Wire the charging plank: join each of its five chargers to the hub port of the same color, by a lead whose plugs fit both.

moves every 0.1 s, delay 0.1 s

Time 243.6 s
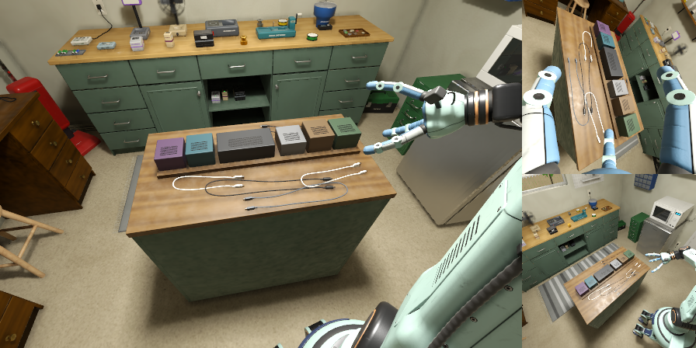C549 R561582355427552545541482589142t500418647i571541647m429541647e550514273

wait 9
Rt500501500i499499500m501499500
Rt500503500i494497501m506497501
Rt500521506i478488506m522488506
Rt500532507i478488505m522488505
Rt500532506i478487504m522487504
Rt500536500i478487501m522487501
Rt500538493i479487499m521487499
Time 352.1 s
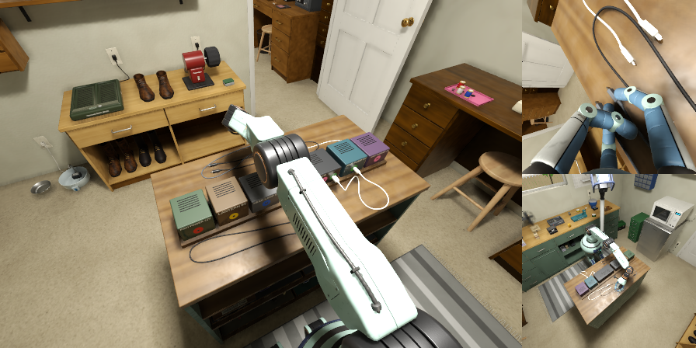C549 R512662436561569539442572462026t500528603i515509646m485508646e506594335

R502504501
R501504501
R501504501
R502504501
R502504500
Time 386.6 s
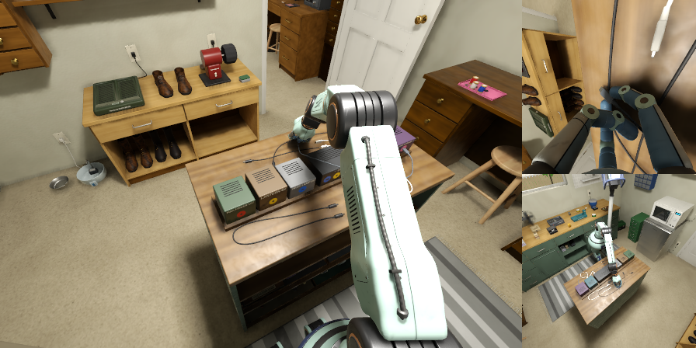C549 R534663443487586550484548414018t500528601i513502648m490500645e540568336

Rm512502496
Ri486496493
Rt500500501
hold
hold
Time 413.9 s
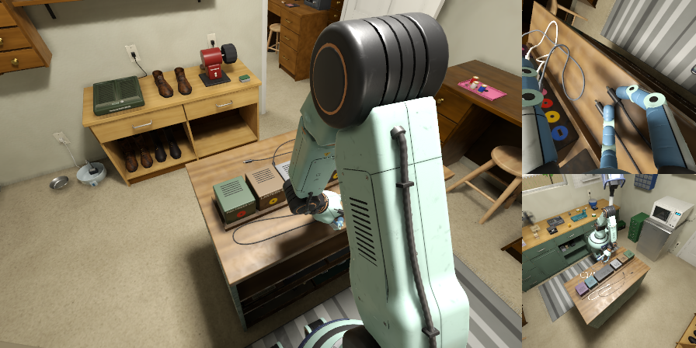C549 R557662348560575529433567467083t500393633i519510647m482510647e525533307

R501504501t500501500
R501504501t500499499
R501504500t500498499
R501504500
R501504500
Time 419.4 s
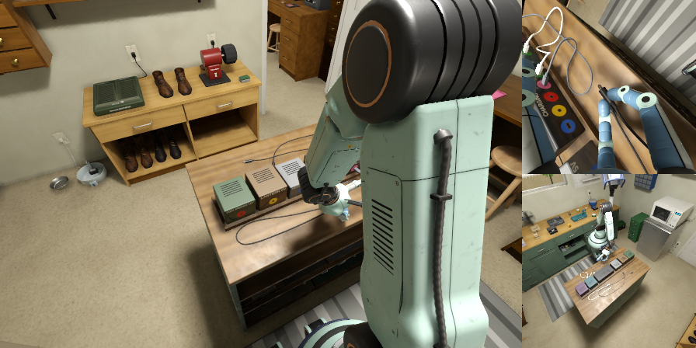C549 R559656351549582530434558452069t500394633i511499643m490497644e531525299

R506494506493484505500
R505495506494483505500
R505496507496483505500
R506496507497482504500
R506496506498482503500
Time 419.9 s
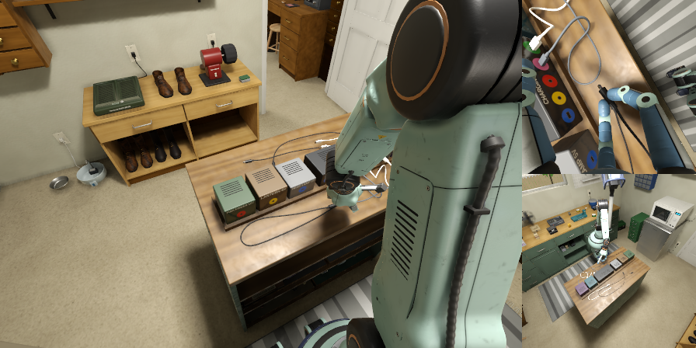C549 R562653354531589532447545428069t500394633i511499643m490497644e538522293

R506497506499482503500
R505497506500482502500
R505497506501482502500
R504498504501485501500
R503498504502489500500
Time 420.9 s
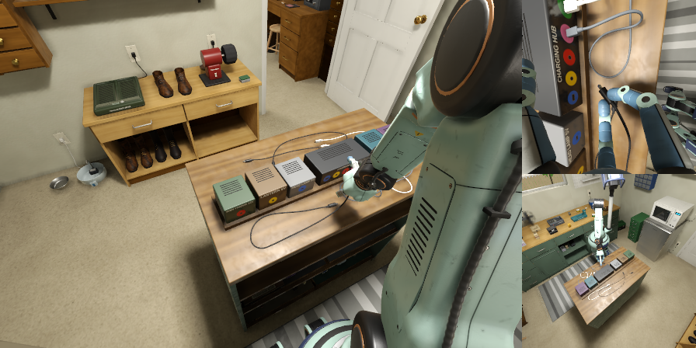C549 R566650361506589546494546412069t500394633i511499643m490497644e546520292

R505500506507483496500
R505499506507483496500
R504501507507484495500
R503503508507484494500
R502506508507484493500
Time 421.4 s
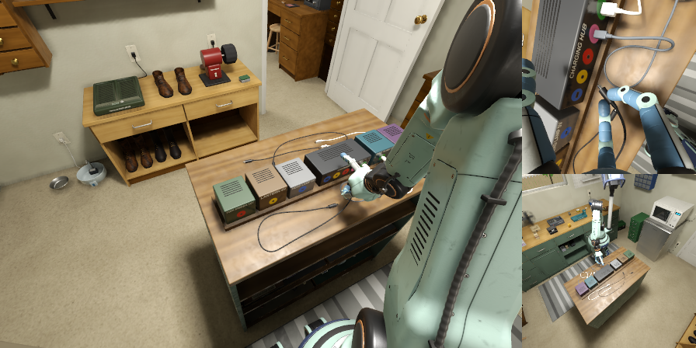C549 R569651365497583556525555421069t500394633i511499643m490497644e551522295

R500510509507485493500
R499512508505487495500
R499507505503493497500
R500502501501498499500
hold
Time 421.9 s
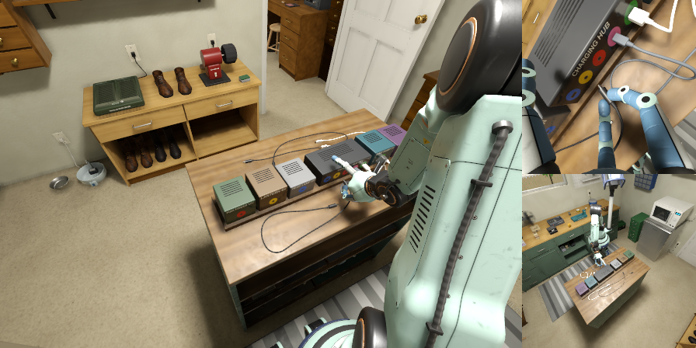C549 R569655369491577563549559435069t500394633i511499643m490497644e555527301

hold
R498500503504497500500
R496500506509494500500
R496500507510493501500
R497500506509493501500
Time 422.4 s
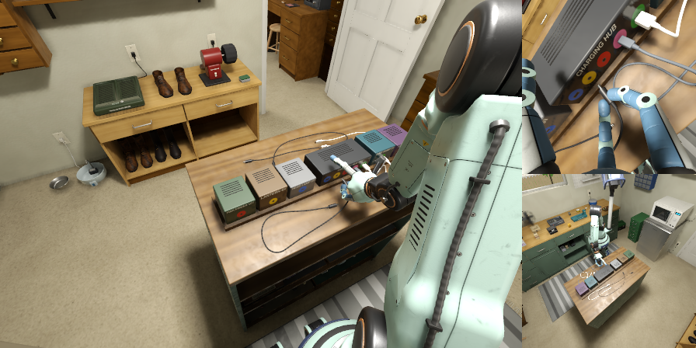C549 R568655370488573567552563442069t500394633i511499643m490497644e557529303

R499500504506495500500
hold
hold
hold
R499501500501500501500
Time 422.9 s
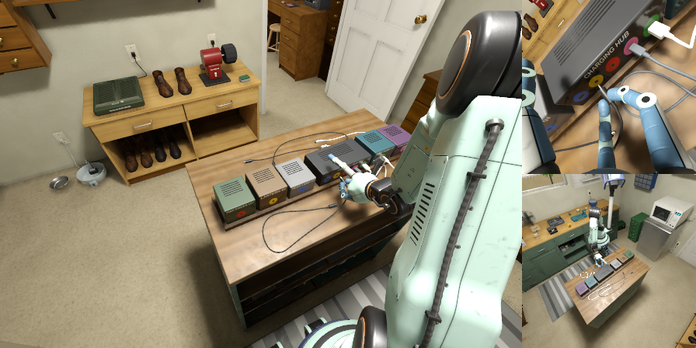C549 R567655372483567573555567451069t500394633i511499643m490497644e560531306

R499504501501501501500
R499506501501502501500
R498506501502502501500
R499504501502501501500
R499503502
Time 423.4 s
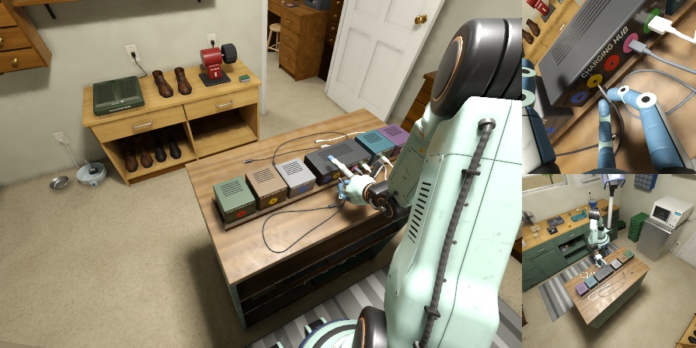C549 R566657373483564575553570452069t500394633i511499643m490497644e560533308

R499501502
R499500502
hold
R499500501
R499500502
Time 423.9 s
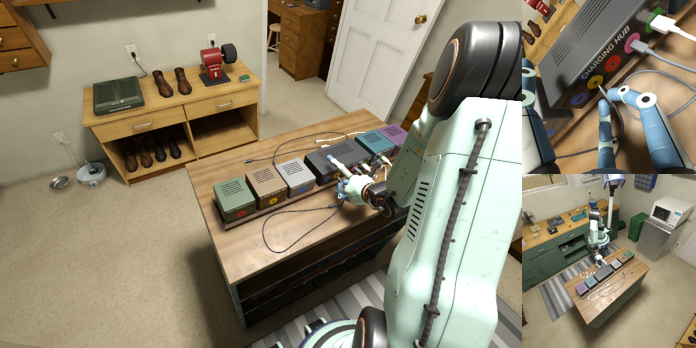C549 R566657373483564575553570452069t500394633i511499643m490497644e560534310

R499500502
hold
R499500501
R499500502
hold
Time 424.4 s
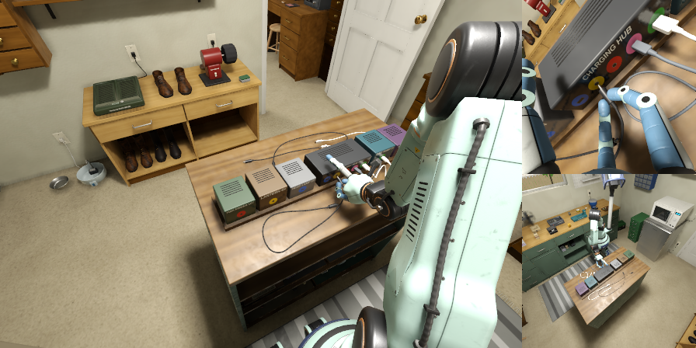C549 R565657374483564575553570452069t500394633i511499643m490497644e560534310

R500500502
R499500502
R499500502
R500500500
hold
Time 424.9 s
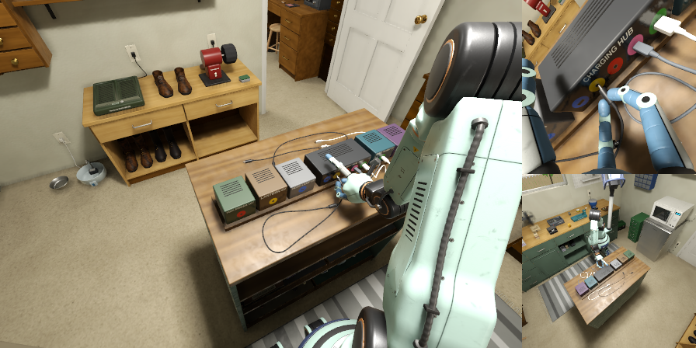C549 R565657375483564575553570452069t500394633i511500643m490497644e559534310

hold
hold
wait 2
R501499499
R501499498
R501498498498500499500
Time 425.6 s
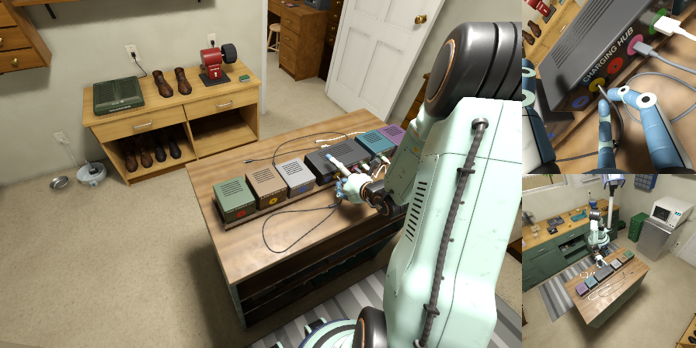C549 R565657375483564575553570452069t500394633i511500643m490497644e560534310

R501496499496499498500
R500496500496498498500
R500496501496498498500
R500497502
R499499502
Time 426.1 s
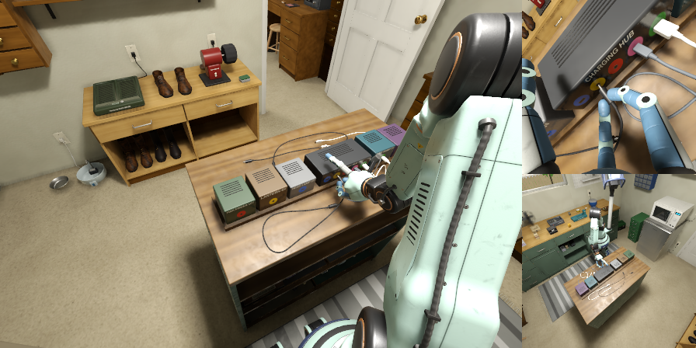C549 R565655374484569571556566449069t500394633i511500643m490497644e558531307

hold
R499500501
R500499501
R500499501
R499500501
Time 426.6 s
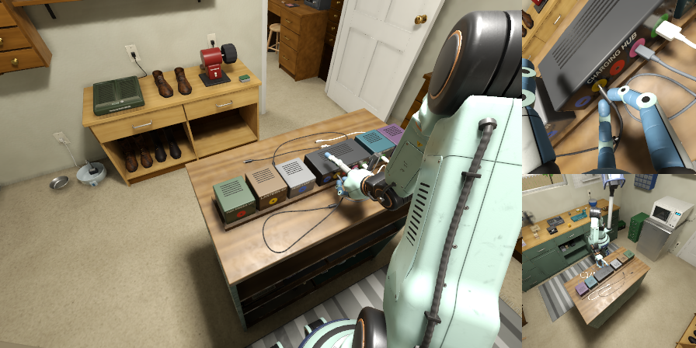C549 R565655375484569570556565449069t500394633i511500643m490497644e557531307

R499501501
hold
R500502502
R501501502
R501499502
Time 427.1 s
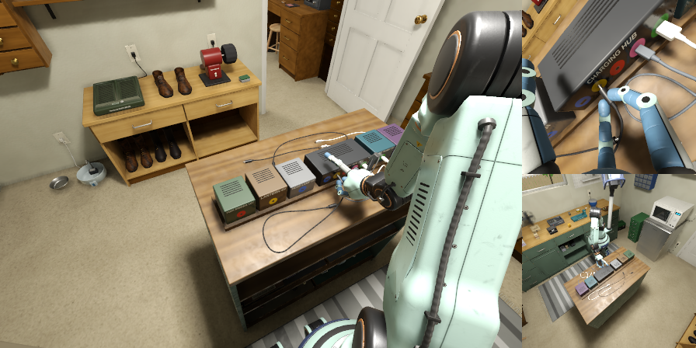C549 R565656375484569570556565449069t500394633i511500643m490498644e557531307

R500497502
R499496502
hold
R498499502
R498503502
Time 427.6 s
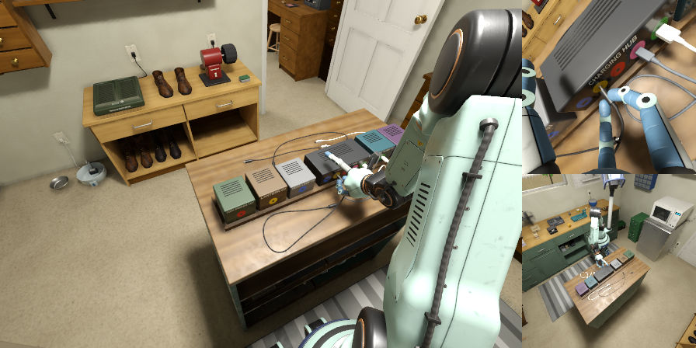C549 R565654375484569570556565449069t500394632i511500643m489499644e557531306

R499505503
R499504503
R499501503
R499497502
R499495502
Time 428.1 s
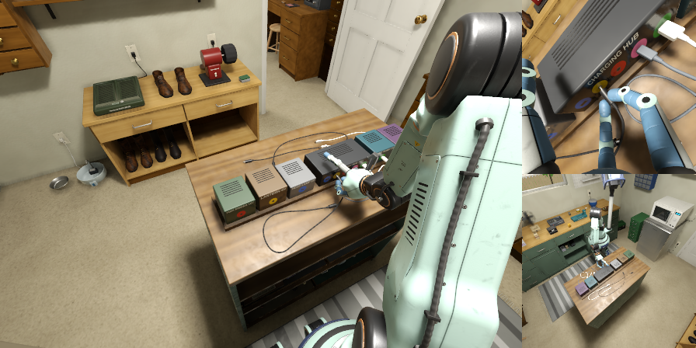C549 R565656376484569570556565449069t500394632i510501643m489499644e557532307

hold
R500501503
hold
hold
hold
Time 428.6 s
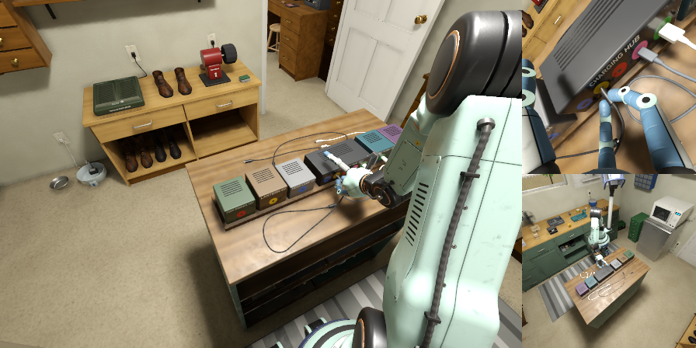C549 R564655376484569570556565449069t500394632i510501643m489499644e557531307

R500499502
R500498503
R500501504
R500504504
R500504504
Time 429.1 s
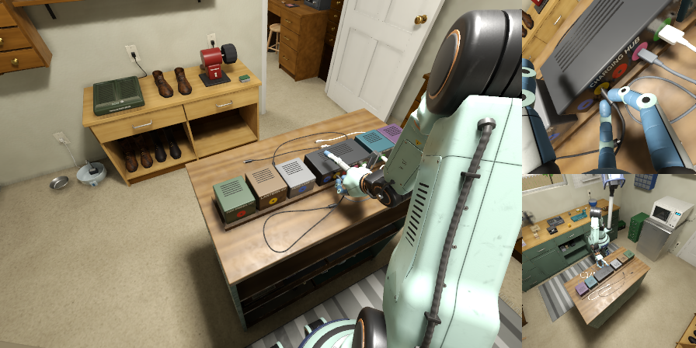C549 R565655377484569570556565449069t500394632i510501643m489500644e557531307

R499501504
R498498503500500500500
R497496503
hold
R499499504
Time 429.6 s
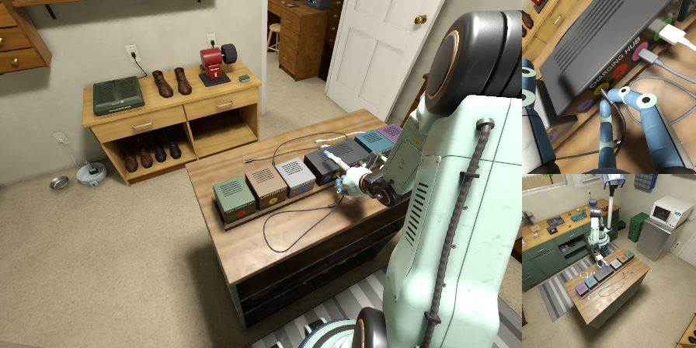C549 R564655377484569570556565449069t500394632i510501643m489500644e556531307

R500502505
R500505505
hold
hold
R498499505
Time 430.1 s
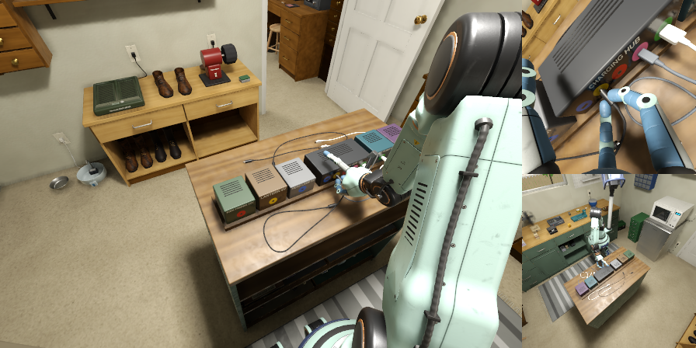C549 R564655377484569570556565449069t500394632i510501643m489500644e557532308

R497497504
R497497504
R497500504
R498503505
R500505505
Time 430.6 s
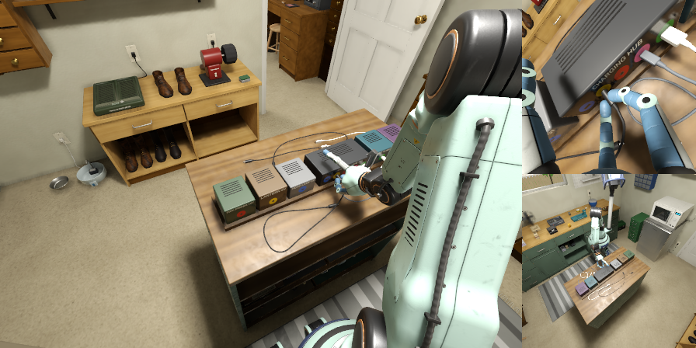C549 R564654377484570570556565449068t500394632i510501643m489500644e556531307

hold
R499502505
R498499505
R498497505
R498498505
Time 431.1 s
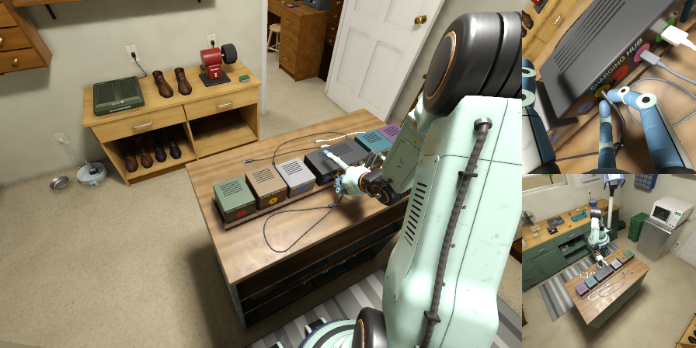C549 R564655378484569570556565449068t500394632i510500643m489499644e556531308

R498499504
R498501504
R499503504
R500502503
R500502502
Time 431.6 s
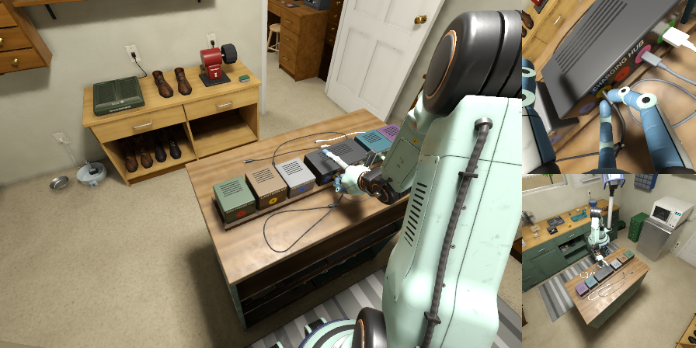C549 R564655378484569570556565449068t500394632i510501643m489500644e556531307

hold
hold
R501501499
R502501497
hold
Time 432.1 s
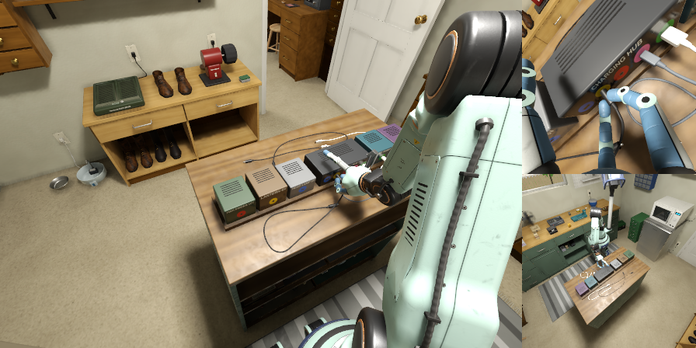C549 R564655377484569570556565449069t500394632i510499643m489498644e557531307

hold
hold
Rt500500501i509505499m491505499
hold
Rt500501501i508506499m491506499
Rt500502501i511508502m491507501
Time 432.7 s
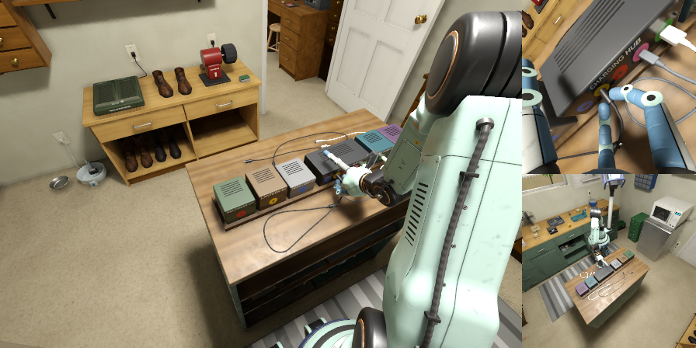C549 R565655377484569570556565449076t500394633i516502641m483501642e557531307

Ri503506504m498506503
Ri499504504m502505503
Rt500498499i496502503m504503503
Ri496501502m504501502
Rm503501501
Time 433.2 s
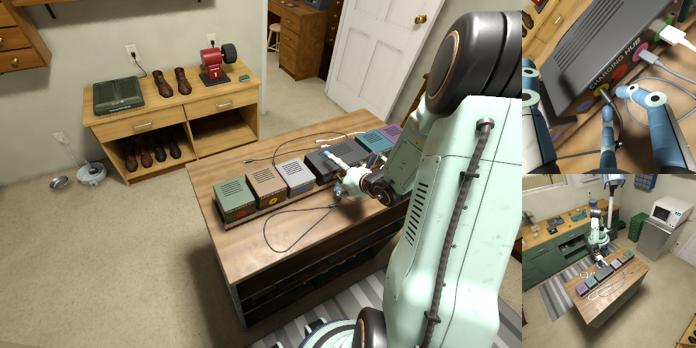C549 R565655377484569570556565449082t500394633i519509646m481509646e557531307

Rt500501500
hold
hold
R501482488502497498500t500499499
R500463477504494496500
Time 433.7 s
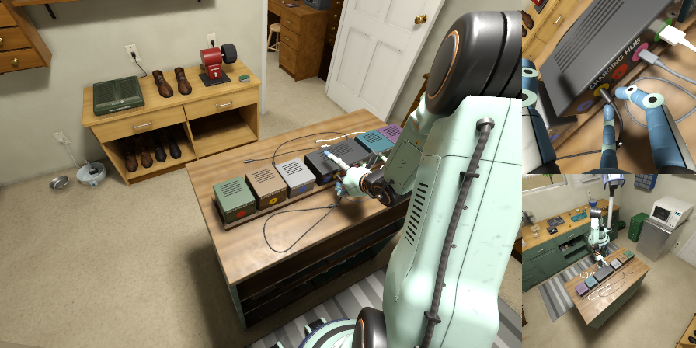C549 R565654376483569570557565449080t500395633i517510647m483510647e557531307

R497456479507490494500
R493459487507487493500t500499500
R491463493507485492500
R491466495507485492500
R492469495507485492500t500502501
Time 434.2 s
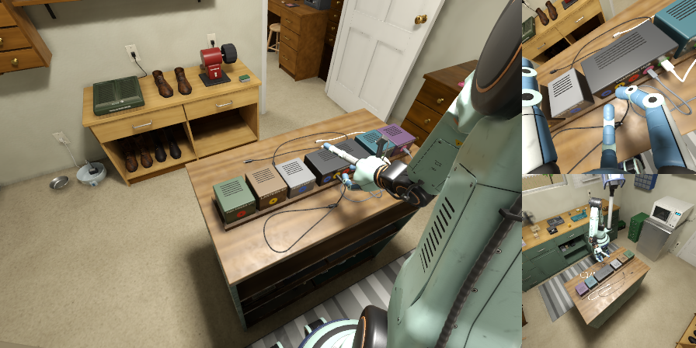C549 R562632368476563574574561472081t500393632i517510647m483510647e552519287

R492471495506485491500
R489474494505485491500t500501500
R487477493505484491500t500499499
R485482491504484492500t500498499
R483487490502484492500
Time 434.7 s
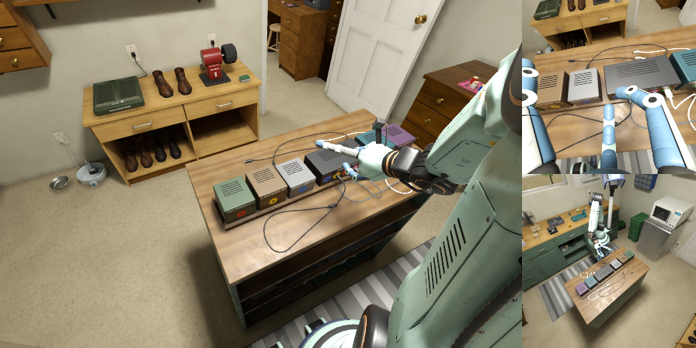C549 R555618364466560572587548501080t500394633i517510647m483510647e546514274

R481491489501484492500
R481494489501483493500t500501501
R481497489500483493500t500502501
R482499490499483493500
R482499490499483494500
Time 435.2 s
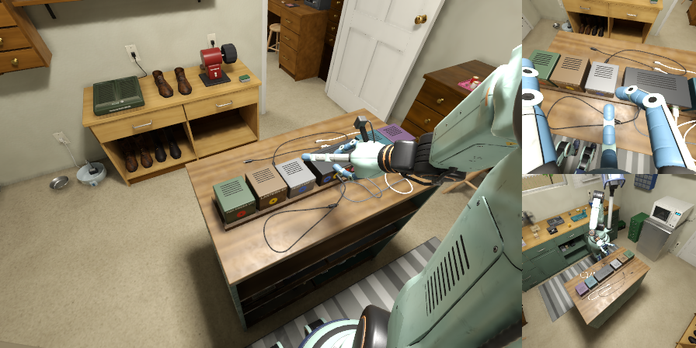C549 R545614357454565561589535530080t500394633i517510647m483510647e542512267

R482499490499483494500t500499499
R482500490500482493500t500498499
R483500490500483493500
R484499491500483494500
R485499491499483494500t500502501
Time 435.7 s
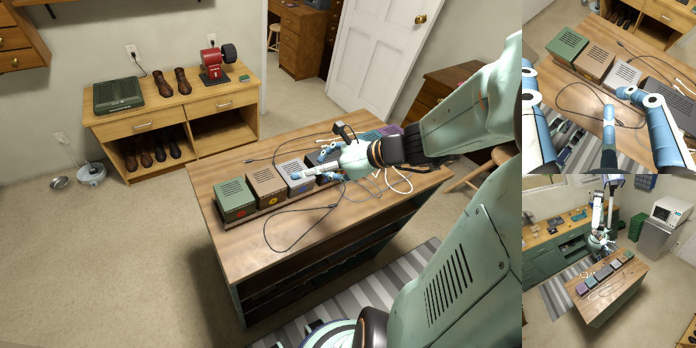C549 R535614351446572544579523557081t500393632i517510647m483510647e540512265

R484500491499482493500
R484500492500482493500
R485500492500483494500t500499499
R486499492500484494500
R486499492500483494500
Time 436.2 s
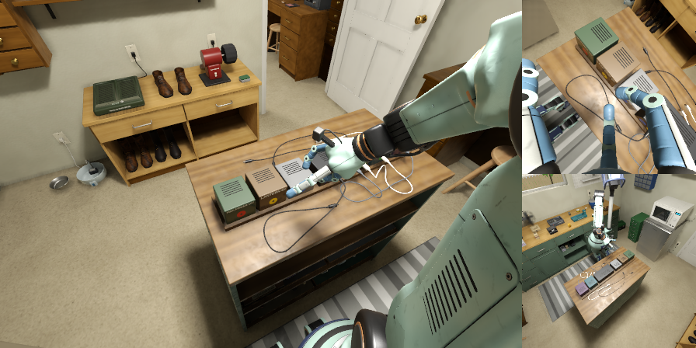C549 R526614346445580525558515580080t500394633i517510647m483510647e540512265

R485499492500483494500
R486500493500483494500t500499500
R486500492501483494500
R486499493501483494500
R485499492500482494500t500502501
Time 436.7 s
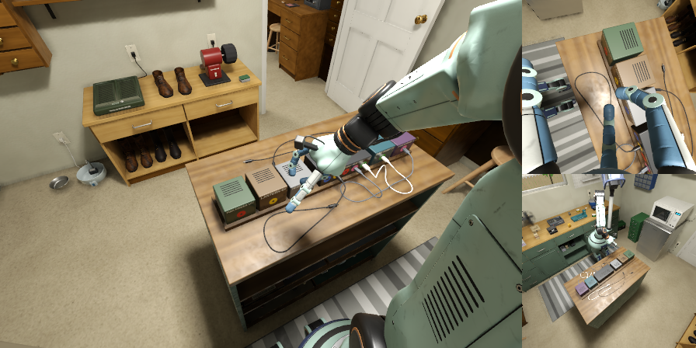C549 R519614341450586509531508595081t500393632i517510647m483510647e539512265

R486500492500483494500
R486500492501483494500
R486500493501483494500t500499499
R486499493501483494500
R486500492501482494500
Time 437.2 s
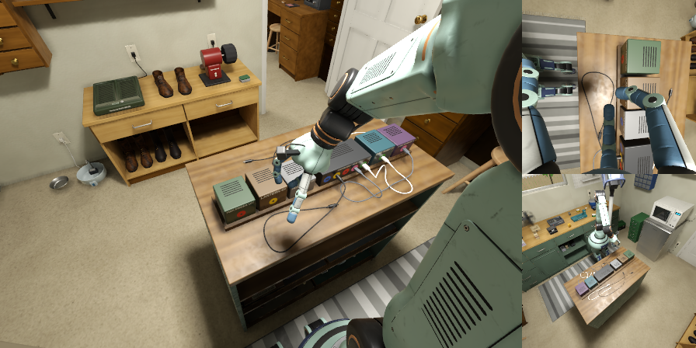C549 R511614336460592495499505600080t500394633i517510647m483510647e538512265

R486500492501483494500
R486500492501483494500t500499500
R486500493501483495500
R486500493501483495500
R486500492501483494500t500502501
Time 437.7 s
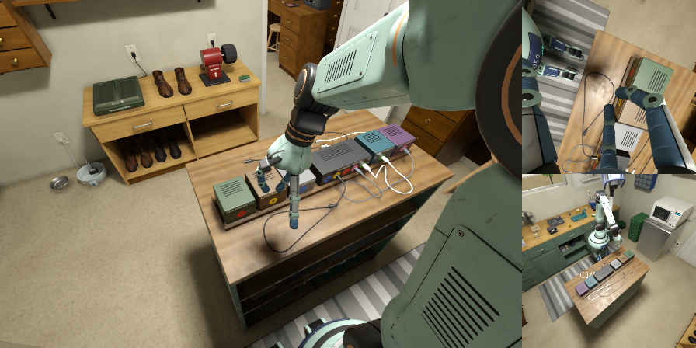C549 R504614332474596487467504594081t500393632i517510647m483510647e537512266

R486499492501483494500
R486499492502483494500
R486500491502483494500t500499499
R486500491502483494500
R485500491502483495500
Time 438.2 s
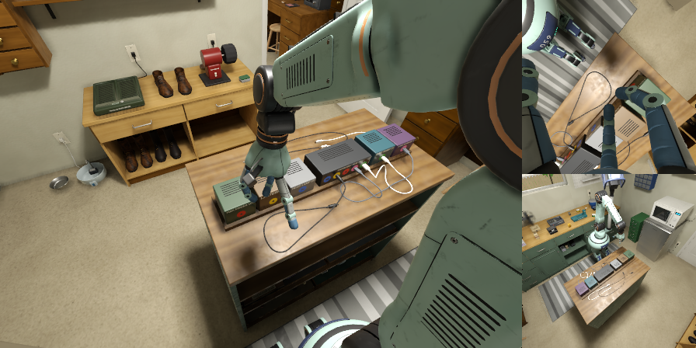C549 R496614327491598484439507579080t500394633i517510647m483510647e535513268

R486500492501484495500
R491500495501490497500t500499500
hold
hold
R501500500500500500500t500502501
